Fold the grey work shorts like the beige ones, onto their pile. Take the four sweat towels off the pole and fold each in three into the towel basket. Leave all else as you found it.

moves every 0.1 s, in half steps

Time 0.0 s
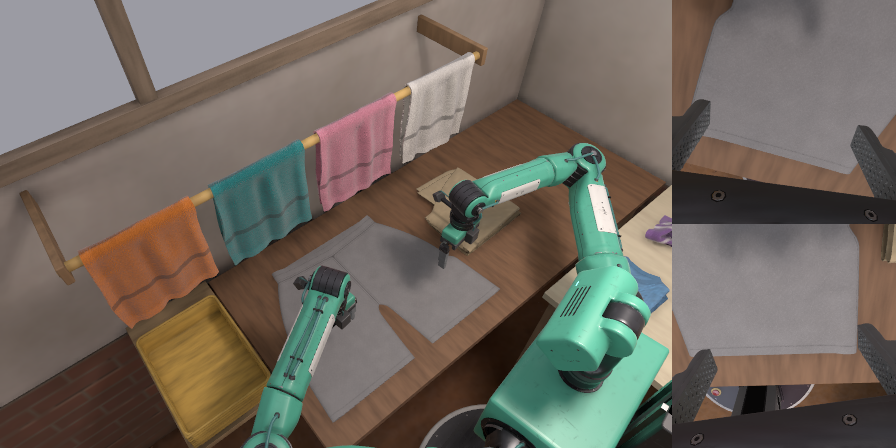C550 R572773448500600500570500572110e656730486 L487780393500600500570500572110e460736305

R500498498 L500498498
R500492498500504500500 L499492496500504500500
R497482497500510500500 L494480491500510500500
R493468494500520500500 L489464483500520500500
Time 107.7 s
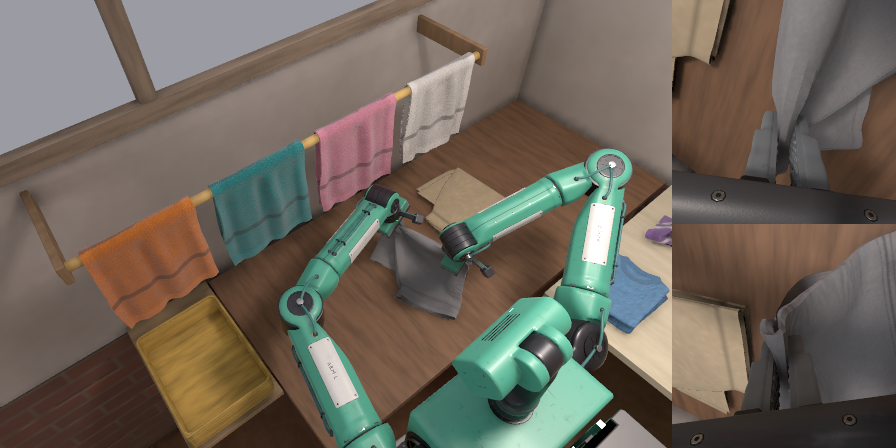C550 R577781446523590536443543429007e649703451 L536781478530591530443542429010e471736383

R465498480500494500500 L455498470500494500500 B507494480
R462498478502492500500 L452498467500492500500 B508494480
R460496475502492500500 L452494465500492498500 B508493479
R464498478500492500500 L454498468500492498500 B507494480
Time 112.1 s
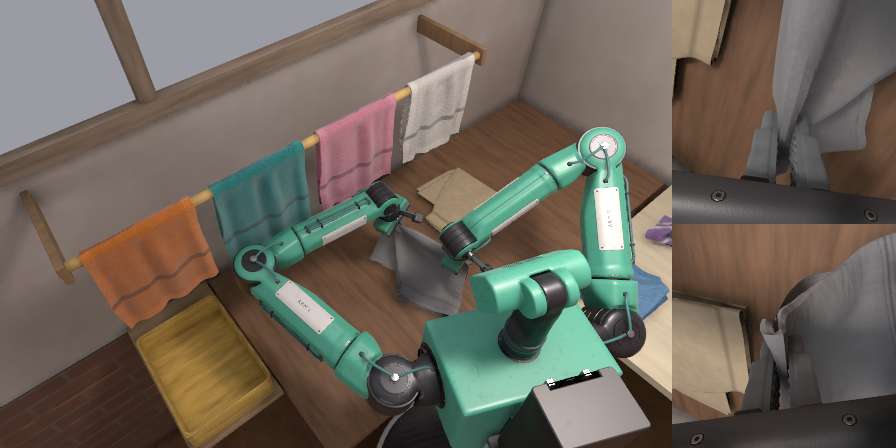C550 R577781446523590536443542430008e643692456 L536781479531591530443542430010e444733410

R499498496 L497498495 B501499498
R495498495500498500500 L495498495500498500500 B501499497
R493498494 L491498494 B501499497
R495498495 L491498492502498500500 B502499496
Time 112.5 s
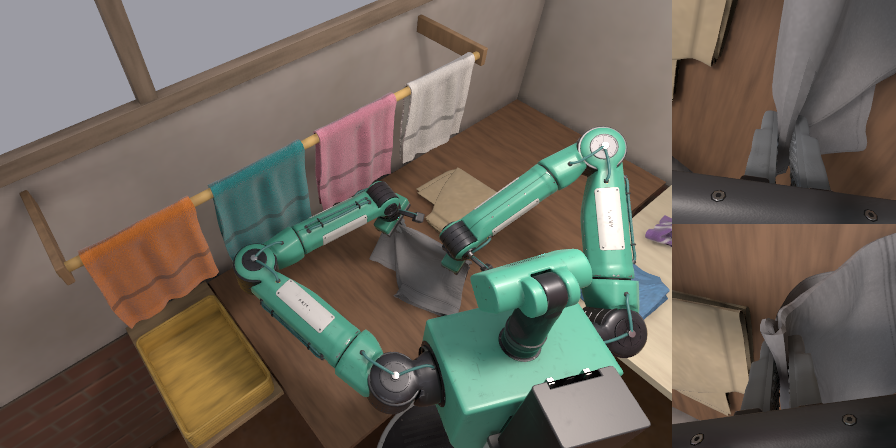C550 R577781446523591536443542430007e643692456 L537781479530591529443542429010e444733410

R495498493502498500500 L491496492 B502499495
R493498494 L490498492500498500500 B502499495
R491498492500498500500 L490498490500498500500 B502498495
R490498492 L486498489 B502498494
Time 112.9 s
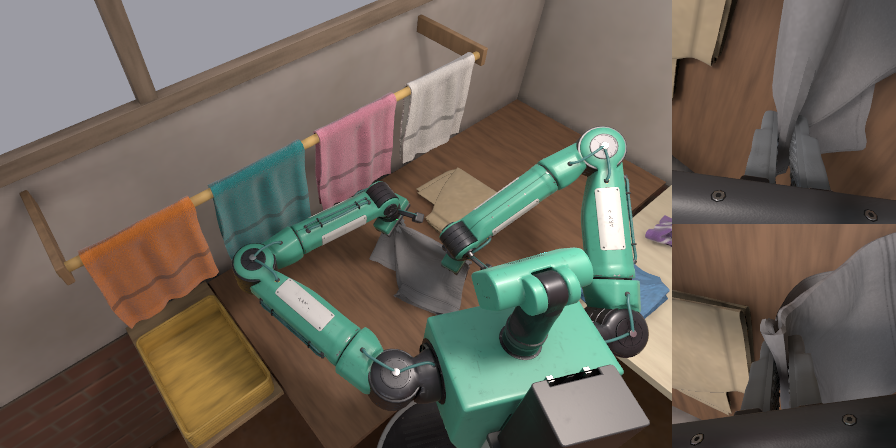C550 R577781446523590536443542430007e643692457 L537781479530591530443542430010e444734411

R491498492500498500500 L486498491500498500500 B502498493
R490498492e486496497 L486496489500496500500 B503498493
R488498491502496500500 L484496486e487494483 B503498493
R488498491 L482498488502498500500 B503498493
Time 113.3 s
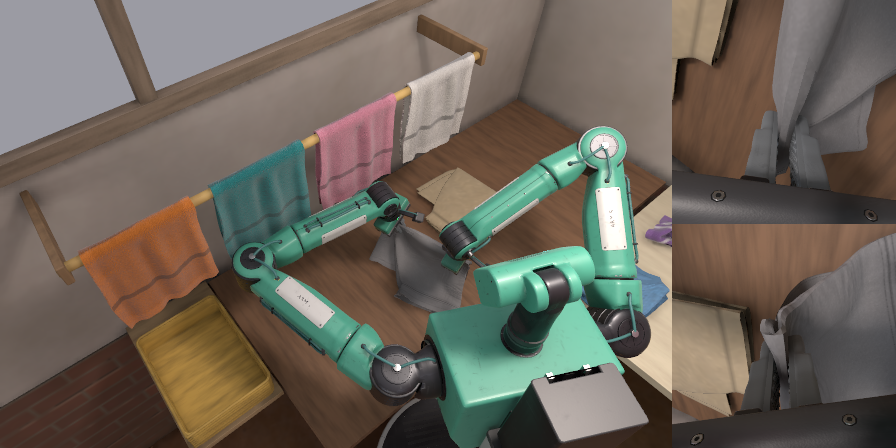C550 R577781447523590536443543430007e643691456 L537781479530591530443542429010e443733412

R488496489500498500500 L483498486502498500500 B503498492
R486498489500498500500 L483498486500496500500 B503497491
R486500491500496500500 L483498486500496500500 B503497491
R488498491 L483498486 B504497492
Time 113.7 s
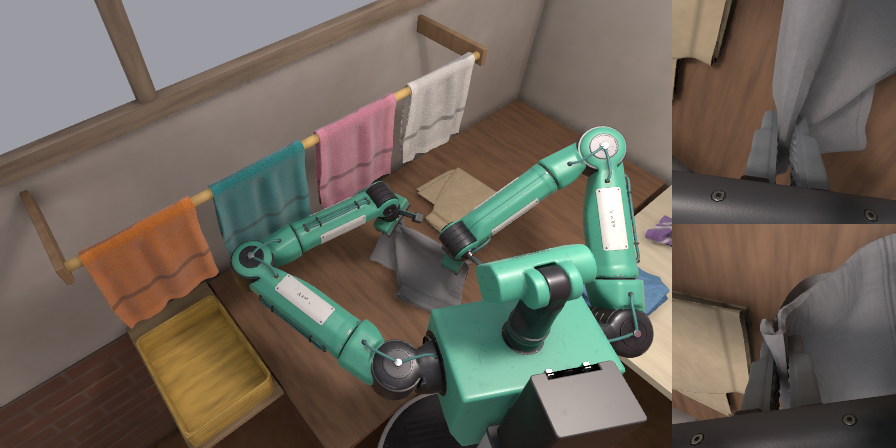C550 R577781446523590536443542430007e643691456 L537781479530591530443542430010e443733413

R488498489502496500500 L481496486500498500500 B504497491
R484498488502496500500 L481498486500496500500 B503497491
R486498489500496500500 L481498486502496500500 B503498491
R486496489 L481496484502496500500 B503498491
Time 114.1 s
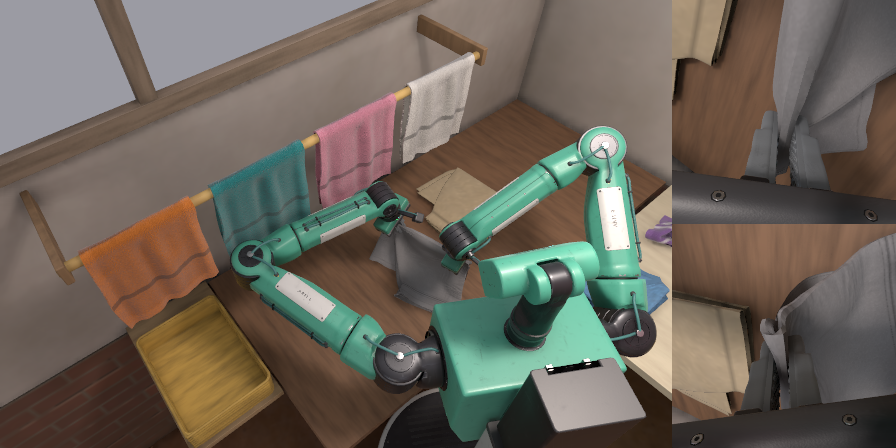C550 R577781446523590536443543430008e643691456 L537781479530590530443542430010e442734414

R486498489500496500500 L481498486500496500500 B504497491
R486498489 L481498486 B504497491
R486498491502496500500 L483498486500498500500 B504497491
R486498489 L481498486500496500500 B503497491
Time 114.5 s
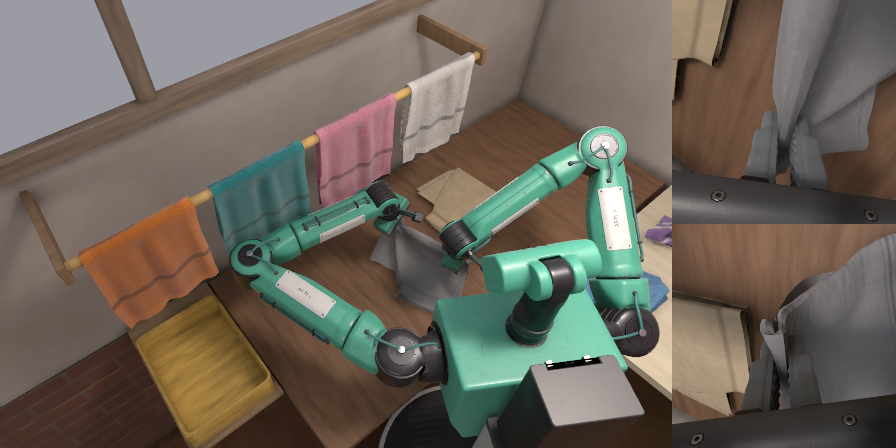C550 R577781447523590536443543430007e643691456 L537781480531590529443542430010e441735415

R486498489500498500500 L481496484 B503497491
R488498489500498500500 L483496486502496500500 B503498491
R488498491500496500500 L482498488 B503498492
R488498491 L483498486500498500500 B503497492
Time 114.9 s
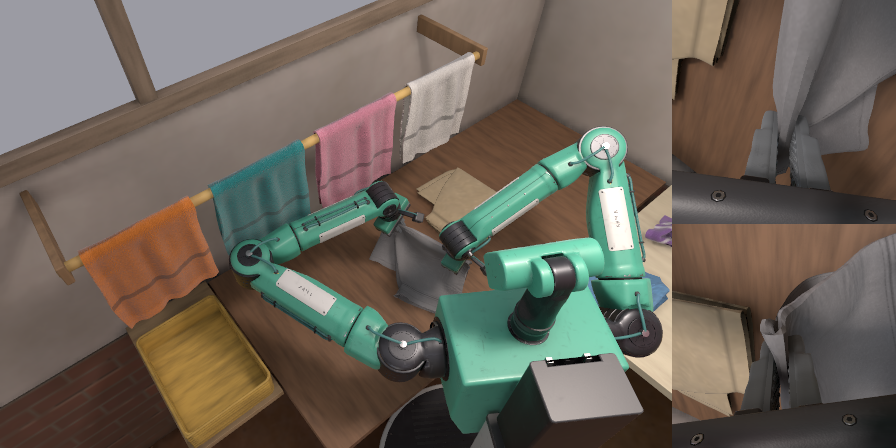C550 R577781447523590536443543430007e643691456 L537781479531590530443543430010e441736416

R488498489502498500500 L484498486500498500500 B503497492
R490498490502498500500 L486498489500496500500e493494484 B503498493
R490498492500496500500 L486498489e488498481 B503498493
R490498492 L486496489502498500500e489504483 B502498493
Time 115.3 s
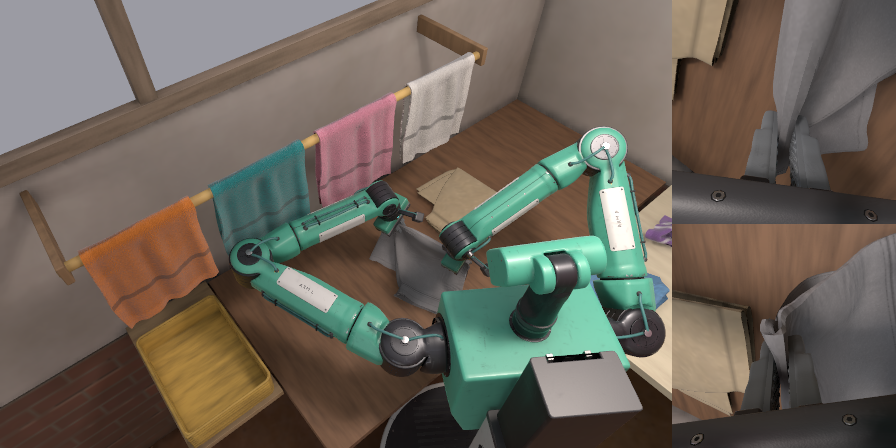C550 R577781447523590536443543430007e643691456 L537781480531590530443542430010e441735416

R493498492 L488498489e493502486 B502498494
R493498492502498500500 L490496490500498500500 B502499495
R493498492 L490496492500498500500 B502499495
R493498494500498500500 L489498494500498500500 B502499495
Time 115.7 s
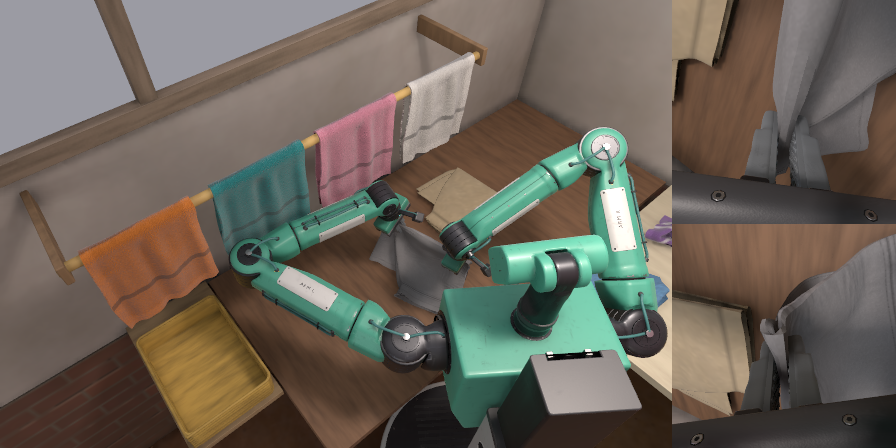C550 R578781447523590536443543430008e643691456 L537781479531591529443542430010e441736417

R495498495 L491498492 B502498496
R497498493 L495498493502498500500 B501499497
R497498493 L497498495 B501499497
L497496495
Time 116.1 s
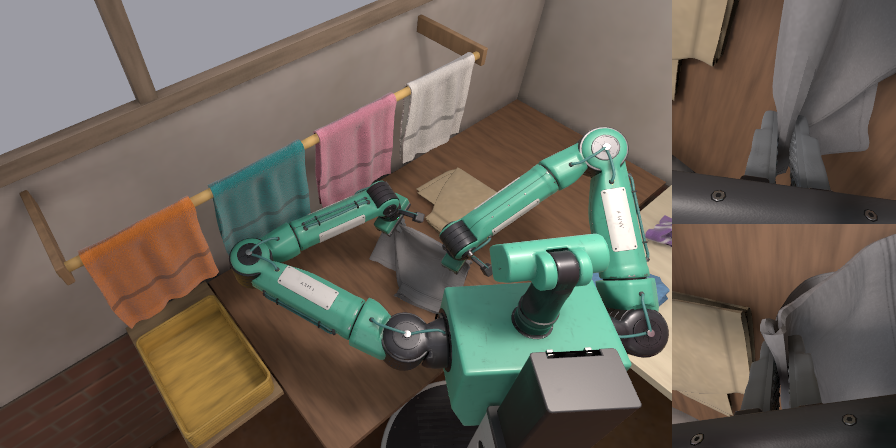C550 R578781447524590536442543430007e644691456 L537781479531590530443543430010e441736417

R500498498500498500500 L497498497 B500499499
R500498498
L499496496 B501500499
R497498493 L495496493500498500500 B501500497
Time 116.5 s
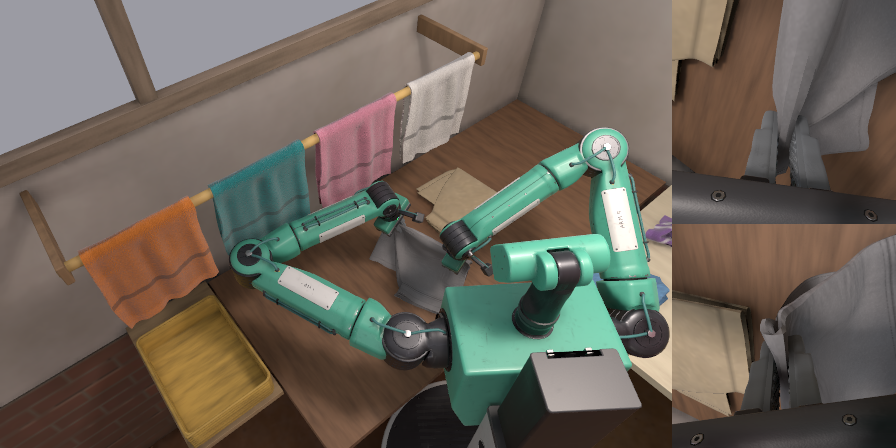C550 R578781447523590536443542430007e644691456 L537781479531590530443542430010e441736417

R490498492502498500500 L486498491 B502498494
R482498488502496500500 L477498483500496500500 B504497490
R479498485500494500500 L472496478502494500500 B505496487
R473500482500494500500 L465498474502494500500 B506495483
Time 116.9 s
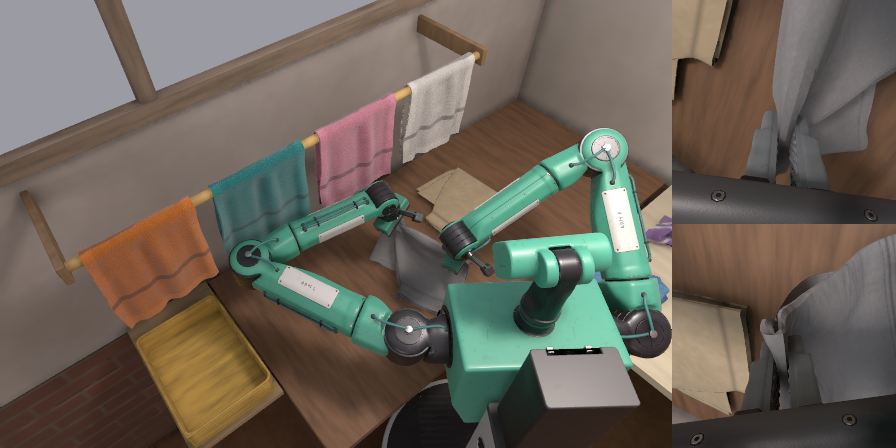C550 R577781447523590536443543430007e644691455 L537781479531590530443543430010e440737417

R468498479500494500500 L457498470500494500500 B507494481
R464498476502492500500e461498492 L454498466500492500500 B508494479
R462498478502492500500e461496492 L452498467500490500500 B508493479
R462498476500492500500e460500494 L452496465502492500500 B508493479
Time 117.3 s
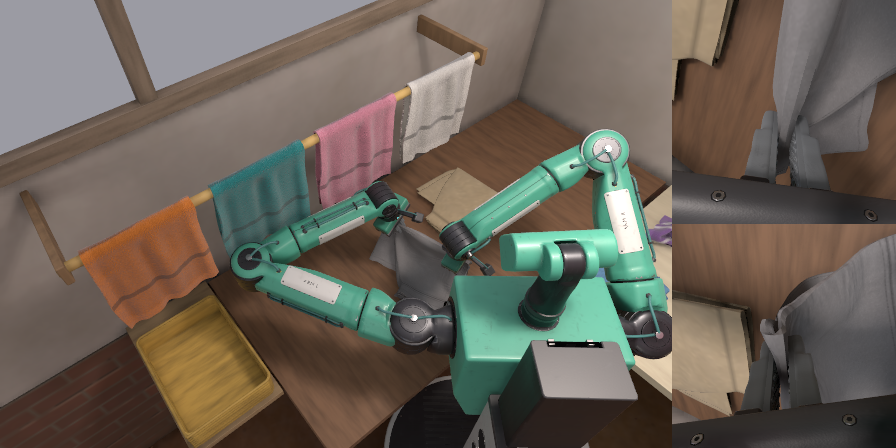C550 R577781447523590536443543430008e644691454 L537781479531590530443543430010e441740417

R466498476500492500500 L454496468502492502500 B508494479
R468498479500492502500 L458498468500492502500 B508494480
R469498483502494500500 L463498474500494500500 B507495483
R477498485502494500500 L470496479500496500500 B505495486
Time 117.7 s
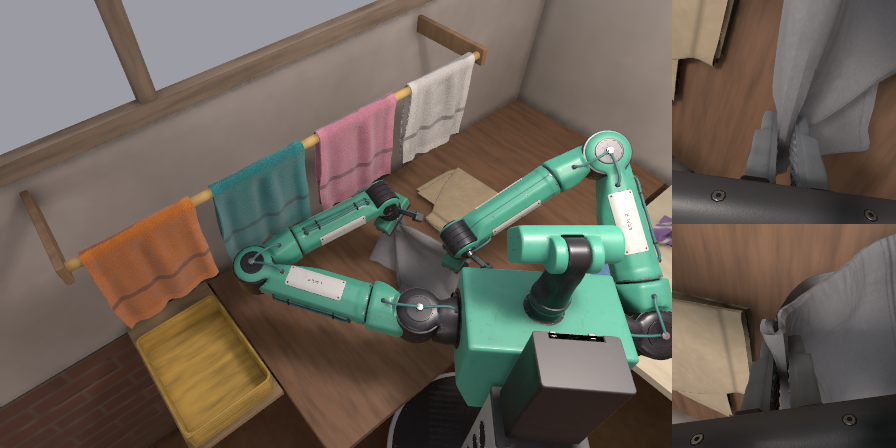C550 R578781447523590536442542430007e645692453 L537781480531591530443542430010e442743416

R483496486 L475496482502496500500 B504497489
R490498490500498500500 L486496487 B502498493
hold
L498498500500500500500
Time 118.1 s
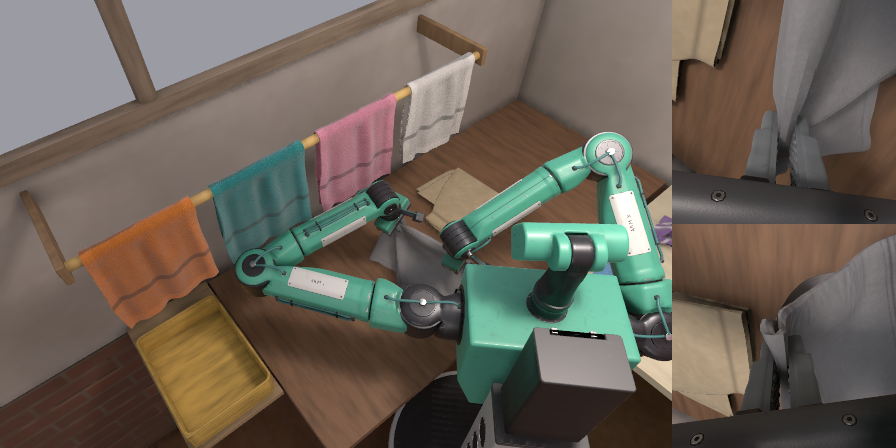C550 R578781447524590536442543430007e645692453 L537781480531590530442542430010e443744416

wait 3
L502498498500500500500
hold
L500496498
hold
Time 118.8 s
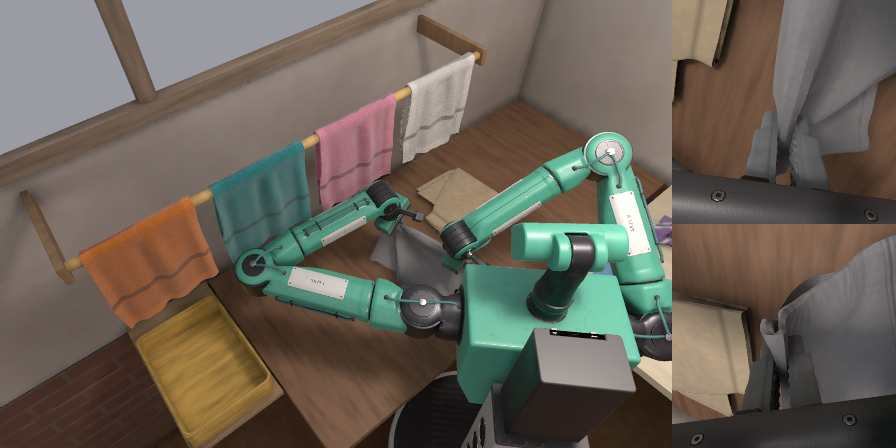C550 R578781447524590536442543430008e645692453 L537781480531591529443542430010e443744416

Re498500500 Le500512502
hold
R500498498 L502500498
Re498500500 Le500512502
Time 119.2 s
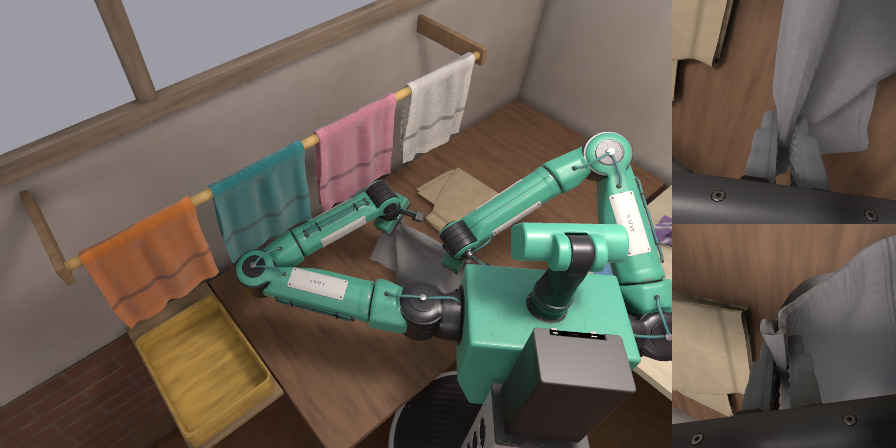C550 R578781447524590536442543430007e645692453 L537781480531591529443542430010e443746416

hold
Re498500500 Le500516502
hold
Re498500500 Le500516502
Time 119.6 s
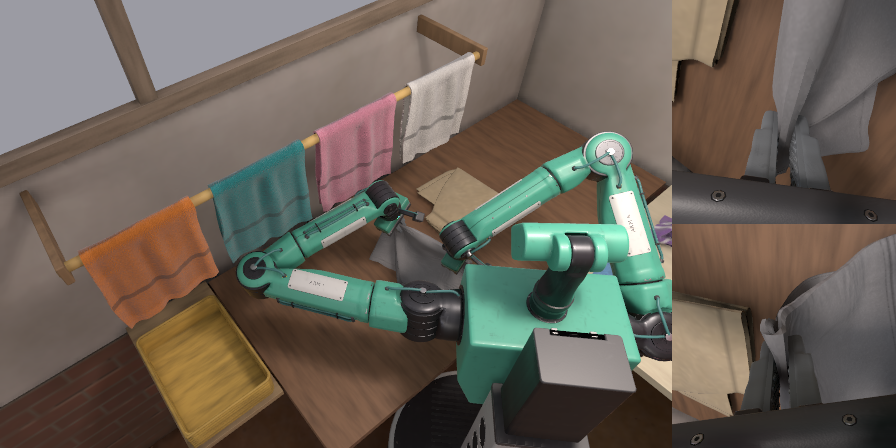C550 R578781447524590536442543430007e645692453 L537781479530591529443542430010e443748417

hold
Le500516500
Le502518502
Le502520502
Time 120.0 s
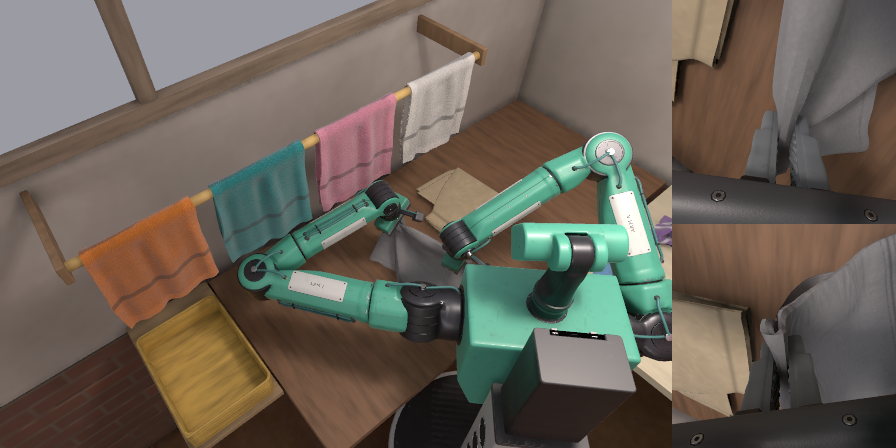C550 R578781447524590536442543430007e645692453 L537781479530591529442542430010e444752417

Le503520505
Le503522505
Le503524505
Le503526505
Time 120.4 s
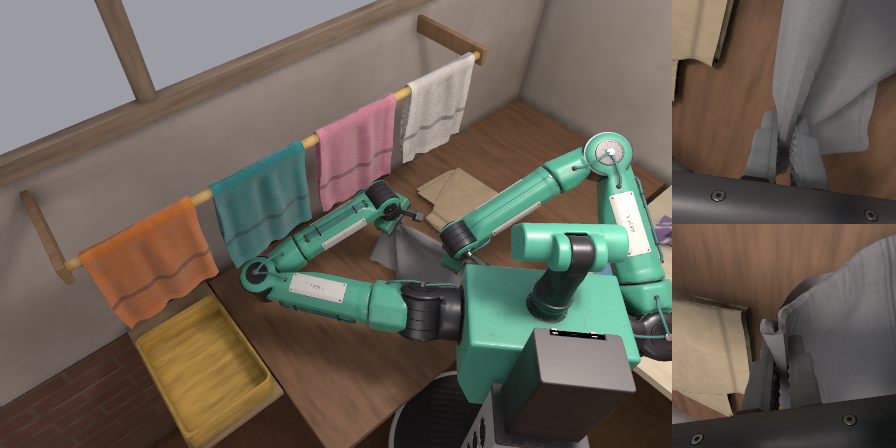C550 R578781447524590536442543430007e645692453 L537781480530591529442542430010e444756419

Le503530505
Le505528505
hold
hold
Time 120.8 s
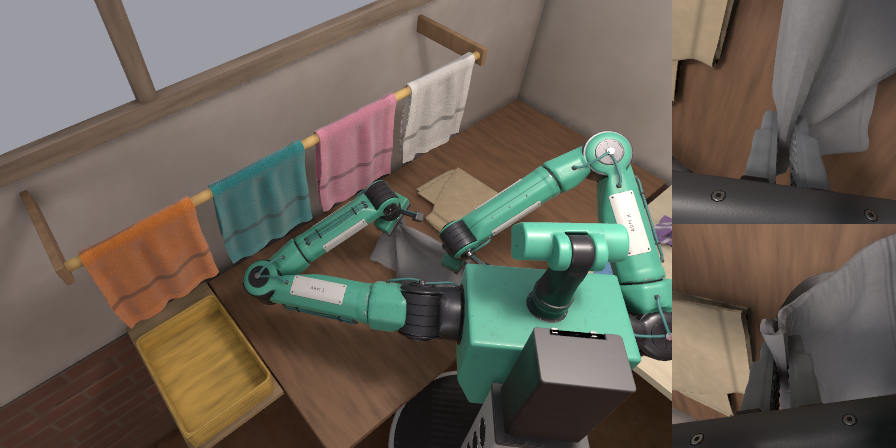C550 R578781447524590536442543430007e645691453 L537781480530591529442542430010e445761420

hold
hold
hold
hold
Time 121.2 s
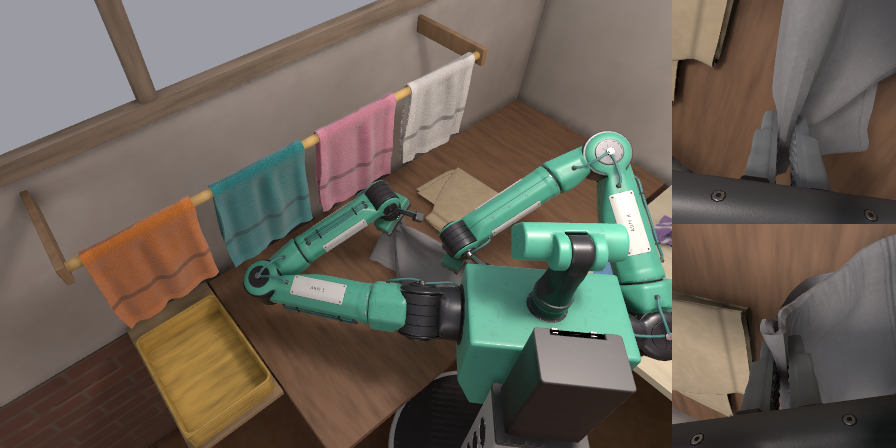C550 R578781447524590536442543430007e645691453 L537781480530591529442542430010e445761420

hold
hold
hold
R503504503 L503504505502500498500
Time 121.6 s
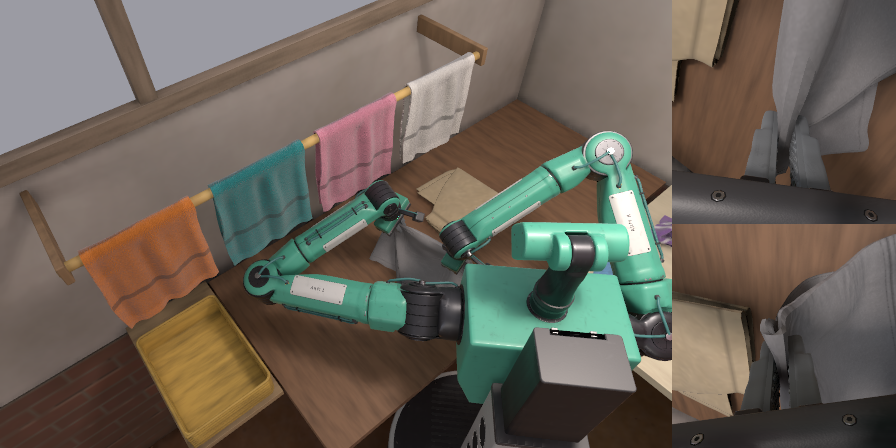C550 R578781447524590536442543430007e645691453 L537781480530591529442542430010e445761420

R504512509502502498500 L505512513503502497500
R504520517505504497500 L510520522505504495500
R505526524505506495500 L512526529505504495500
R505528526505504495500 L514526532507504495500
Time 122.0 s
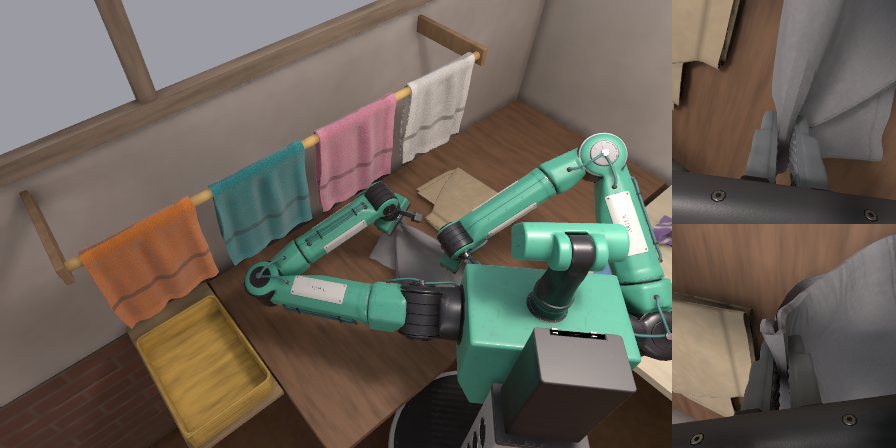C550 R578785451526589537442545433007e643693453 L539785484533589530442545432010e446764421

R506526528507504495500 L515526534507506495500
R507524526507504495500 L515522534507506495500
R507522526507504495500 L515522534507504495500
R508520528507506495500 L515520534508504493500
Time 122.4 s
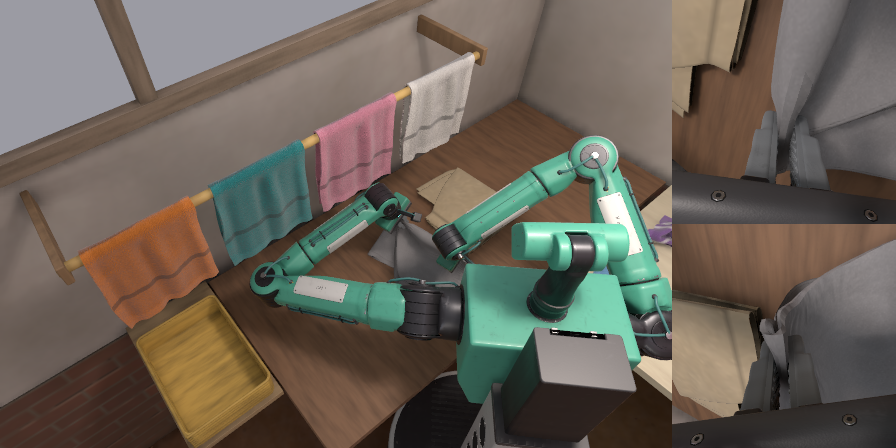C550 R579791457531586540441550436007e640696454 L541791492537587533441549436010e448770424

R508518528505506497500 L515518534506506493500
R508516528505504497500 L516514532505506495500
R510514529507504495500 L517512534507504495500
R510510529507504495500 L517510536507504495500
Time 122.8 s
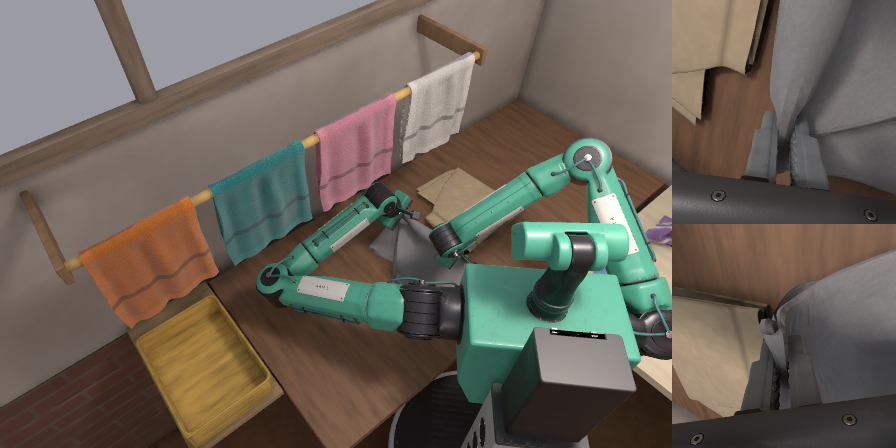C550 R581795463535584542441554440007e638698455 L545795500542584534441554440010e451775427

R510508529505504495500 L517508536507506495500
R508506528505504497500 L517504536507506495500
R510506531504506499500 L517504536
R509504533502506500500 L517502536502504498500
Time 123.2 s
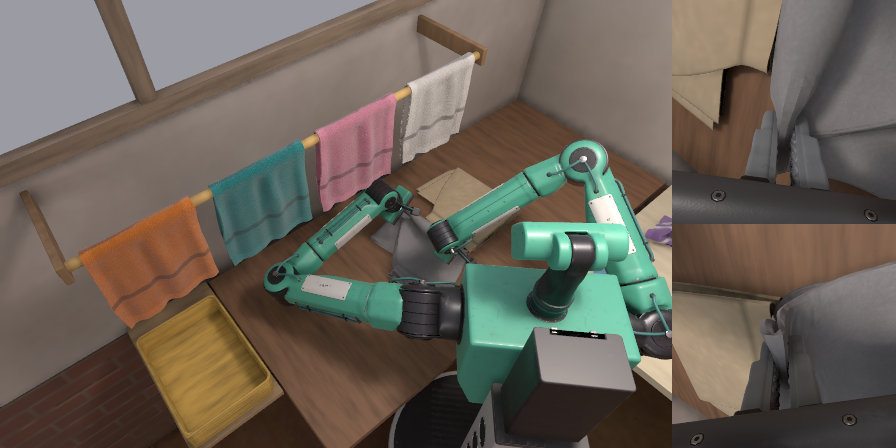C550 R583797470538582543440557444007e638700456 L548797508546581536441558444010e455781432

R509504533 L516502540
R509504533502504500500e517528518 L516502540502504500500
R511502533502506500500e525540526 L518502539502506500500
R515502534e524532520 L521500537
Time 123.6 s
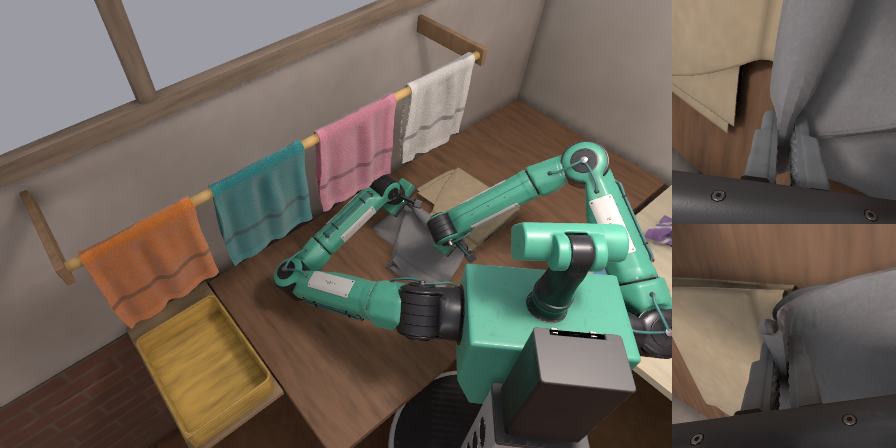C550 R584799478540582542438557446007e642705459 L551798517547581534439558446010e461785439

R518500530500504500500e518514510 L523498536500504500500
R523498527 L528496531
R525496526502502500500 L531496529502502500500
R529498527502502500500 L533498529
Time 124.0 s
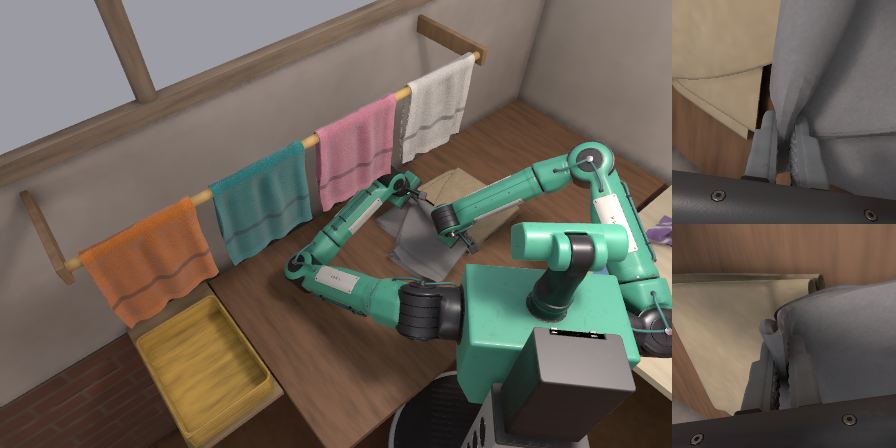C550 R589799484540582541437557447007e647706461 L556798524547582533437558447010e468788446

R531498527 L531496529
R533498529 L531496529
R533498529 L533496527
R529498525 L528498522
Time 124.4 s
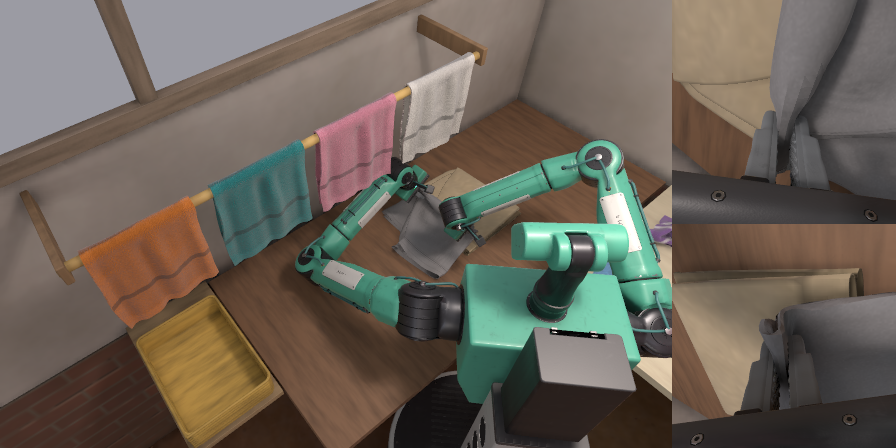C550 R595799491540582541437557448008e653706462 L562799531547582533437558448010e475789453

R523498517 L519494516
L511496506
R504496501
hold
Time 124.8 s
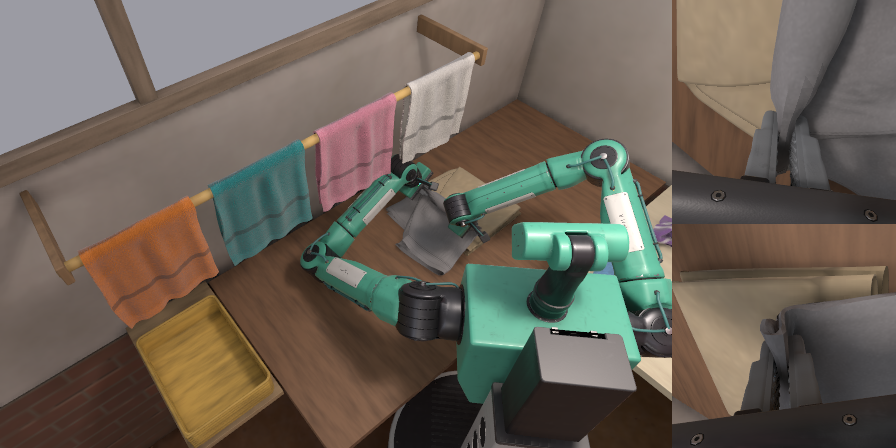C550 R598799493540582541437557448008e655706462 L565798533547581533437558448010e478790455

hold
L502496498500502500500
R502498498
R507498504 L507498504
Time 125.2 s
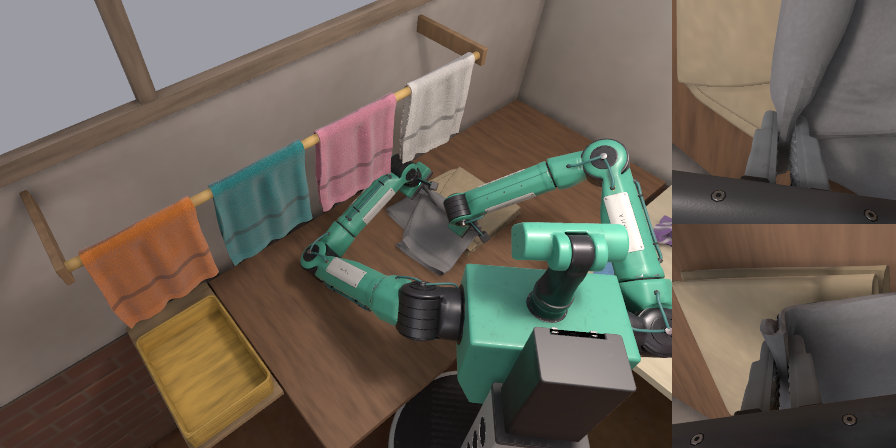C550 R598799494540582541437557448008e655706462 L565798533548582533437558448010e478790456

R513500507500500500500 L512500509500500500500
R519500514500500502500 L519500514500500502500
R525500518499500504500 L523500517499500504500
R526500520497500503500 L527500518497500503500
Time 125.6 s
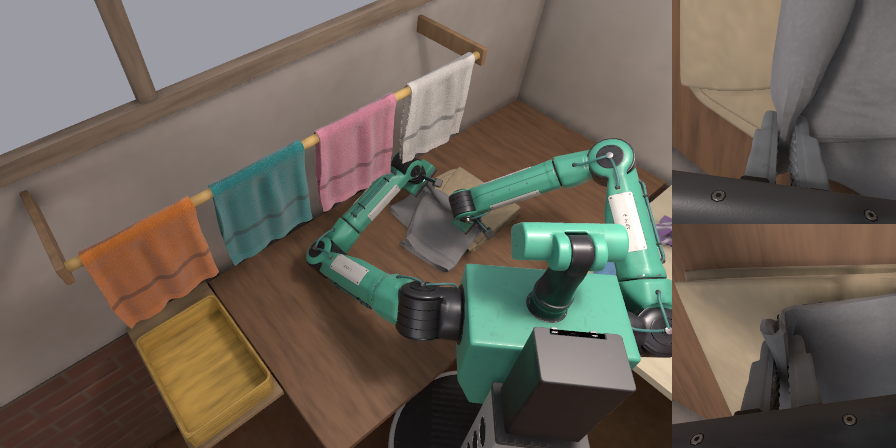C550 R602799497539583540436555447008e659706463 L569799537546583532436556447010e482790459

R526502520 L527500518497502503500
R526502520498502502500 L527500518
R525502518 L525500518500500502500
R524500520499500504500 L524500520499500504500
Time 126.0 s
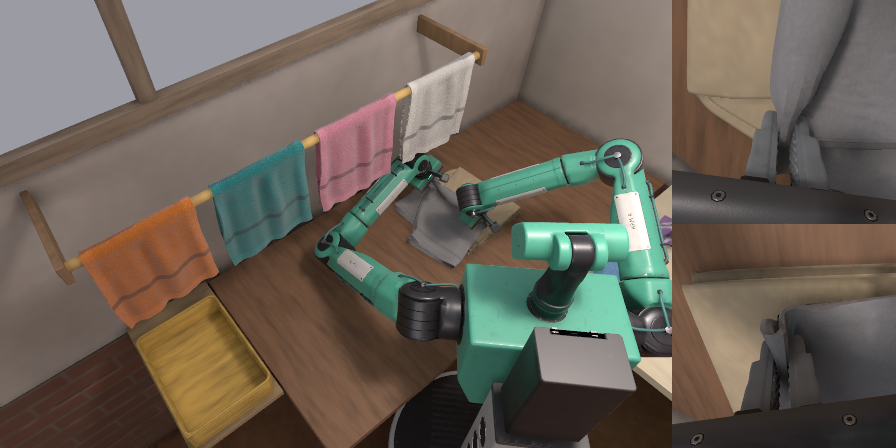C550 R607800501538584538435554446008e665707463 L574800541545584530435553446010e488789464

R526500520499500504500 L527502518497500503500
R528502520497500503500 L529502518497500503500
R526502520497500503500 L526502520499500504500
R524502520497500505500 L524502520497502505500
